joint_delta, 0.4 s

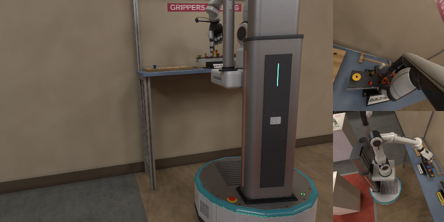R joints -19 -10 129 -57 43 57, 542 73 983, 5 -7 -100, 95 -32 7, 17, tips 39 37 176, 31 92 181, 8 57 91, -14 54 84, -30 53 77. Torso joints 455. Base. Camera -1214 513 934, 98 -4 -21, -5 -100 -5

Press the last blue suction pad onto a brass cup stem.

R500500499501500499506t492497501i499506499m500499501r500500499l501500500
